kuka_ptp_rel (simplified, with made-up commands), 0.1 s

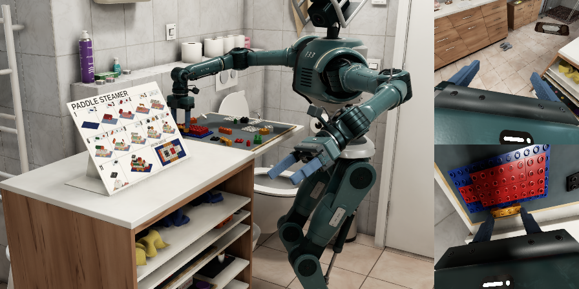R joints 85 29 -94 62 -91 82 -20, 590 -214 934, 1 0 -100, -80 59 -1, 56. L joints 69 104 -82 56 -33 32 109, 355 837 1098, 82 33 -47, 23 -94 -25, 110. Torso joints 435. Base. Camera 570 1891 1506, -6 -95 -30, -100 6 0

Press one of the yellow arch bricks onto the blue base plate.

R: PTP_REL {A1 -0.09, A2 0.60, A3 -0.05, A4 0.82, A5 -0.10, A6 -0.13, A7 0.24}
R: GRIP(46.4)
